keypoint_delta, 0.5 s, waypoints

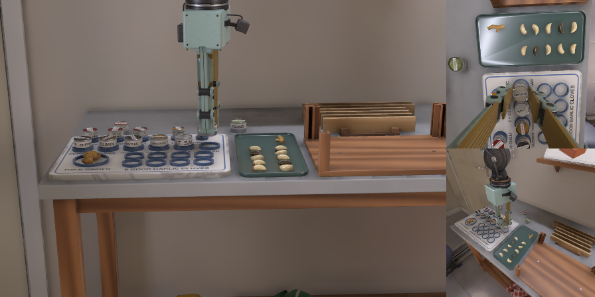R -37 397 1520, -1 100 1, -16 1 -99, 37. Camera 472, 0 29 96, 100 1 0

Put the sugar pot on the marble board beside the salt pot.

R500516500499501492501499500
